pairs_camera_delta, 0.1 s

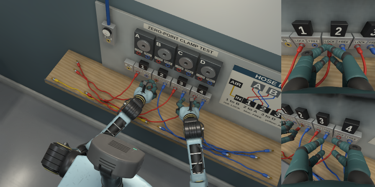R 207 47 1608, 2 -44 90, 100 4 0, 17, tips 19 -17 131, 19 16 131, -19 17 131, -19 -17 131. L 49 -38 1692, 39 -49 78, 90 38 -21, 0, tips 19 1 131, 19 -7 133, -19 -5 132, -19 12 132. Base. Camera 1559, 2 -53 -85

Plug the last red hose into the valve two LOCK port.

R: position x=+0 y=+0 z=+0 index index_x=+0 index_y=+0 index_z=+0 middle middle_x=+0 middle_y=+0 middle_z=+0 ring ring_x=+0 ring_y=-1 ring_z=+0 | L: position x=+3 y=-5 z=+3 rotation rx=+0.0 ry=+0.0 rz=-0.1 thumb thumb_x=+0 thumb_y=-32 thumb_z=-25 index index_x=+0 index_y=+46 index_z=-43 middle middle_x=+0 middle_y=+44 middle_z=-43 ring ring_x=+0 ring_y=-46 ring_z=-40 | base forward=+0 left=+0 turn_left=+0.0
